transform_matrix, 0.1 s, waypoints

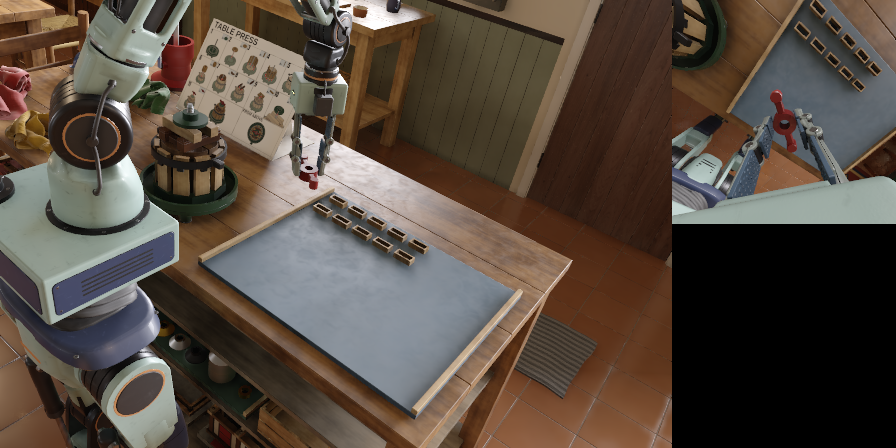R 455 -64 249, 0 -1 -100, 81 -59 0, 37. Base. Camera -375 -702 830, 69 45 -56, 63 -77 15
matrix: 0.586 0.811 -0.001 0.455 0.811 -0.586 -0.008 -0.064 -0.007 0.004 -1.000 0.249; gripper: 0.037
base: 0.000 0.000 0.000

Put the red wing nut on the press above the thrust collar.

matrix: 0.389 0.921 0.000 0.443 0.921 -0.389 -0.010 0.030 -0.009 0.004 -1.000 0.269; gripper: 0.000
